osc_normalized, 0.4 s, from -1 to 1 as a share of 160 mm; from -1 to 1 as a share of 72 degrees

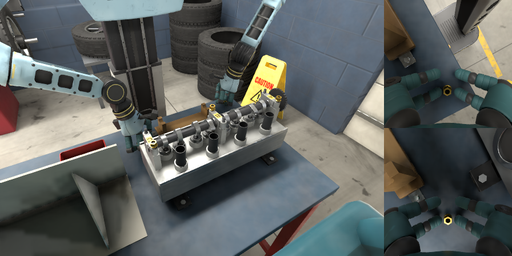R 294 -104 0, 14 25 -96, 86 -50 0, 20, tips 19 -18 109, 19 18 109, -19 18 109, -19 -18 109. L 210 246 0, -14 -25 -96, -87 50 0, 20, tips 19 18 109, 19 -18 109, -19 -18 109, -19 19 109. Base. Camera 796 -202 509, -66 35 -66, 48 88 0

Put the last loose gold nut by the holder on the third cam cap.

[-0.001, 0.001, 0.049, 0.000, 0.000, 0.000, 0.91, 0.000, 0.033, 0.000, 0.000, -0.030, 0.000, 0.000, -0.031, -0.001, 0.000, 0.030, 0.000, 0.013, 0.001, 0.066, 0.001, -0.001, 0.003, 0.91, 0.000, -0.034, 0.000, 0.000, 0.030, 0.000, 0.000, 0.020, -0.001, 0.000, -0.020, -0.001, 0.000, 0.000, 0.000]
